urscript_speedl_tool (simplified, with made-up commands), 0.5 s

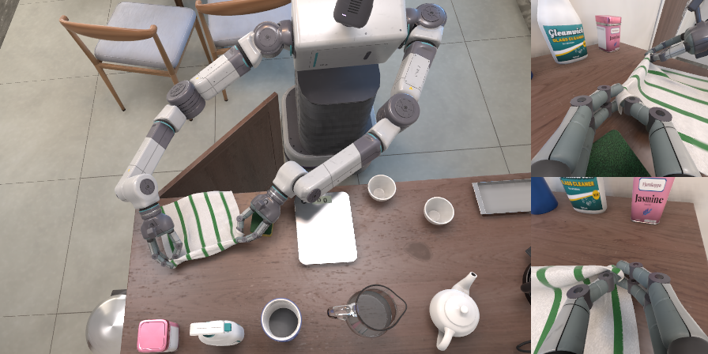R -371 1120 253, 29 58 -76, -94 0 -35, 0, tips 0 -5 146, 12 4 147, -12 1 147. L -166 1105 318, -69 31 -66, -69 0 72, 0, tips 0 3 145, 12 -3 147, -12 -1 147. Camera 1971, -8 91 42, 100 8 0

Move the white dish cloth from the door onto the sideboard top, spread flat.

right: speedl(in_tool([0.014, 0.010, 0.031, 0.01, 0.01, 0.00]), a=5)
right: rq_move(255)
right: set_thumb([0.000, 0.000, 0.000])
right: set_index([0.000, 0.000, 0.000])
right: set_middle([0.000, 0.000, 0.000])
left: speedl(in_tool([0.004, -0.025, 0.022, 0.00, 0.03, -0.01]), a=5)
left: rq_move(255)
left: set_thumb([0.000, 0.000, 0.000])
left: set_index([0.000, 0.000, 0.000])
left: set_middle([0.000, 0.000, 0.000])
